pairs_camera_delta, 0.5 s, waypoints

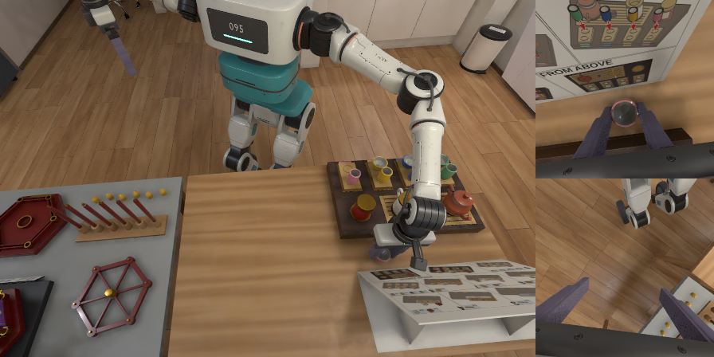R -459 -384 852, 4 55 83, 52 70 -49, 128. L 329 215 752, 3 55 83, -100 5 1, 46. Base. Camera 783, -3 -55 -83

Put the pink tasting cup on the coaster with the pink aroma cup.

R: position x=+0 y=+0 z=+0 | L: position x=+3 y=-59 z=-57 grip=-10 | base forward=+0 left=+0 turn_left=+0.0
